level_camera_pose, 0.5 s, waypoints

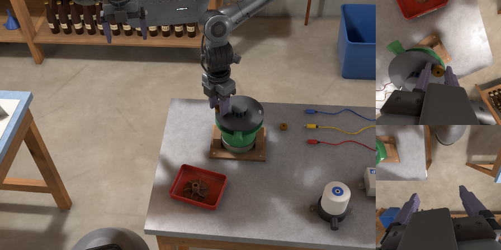R -231 816 1095, 0 100 0, -100 0 -7, 94. L 33 1003 966, 0 100 0, -65 0 76, 34. Base. Camera 1973, -5 74 67, 100 6 0
R442704524500600500400500493094 L508751492500600500435500576034 B500500500

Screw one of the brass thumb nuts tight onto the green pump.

L508751492500600500406500535000
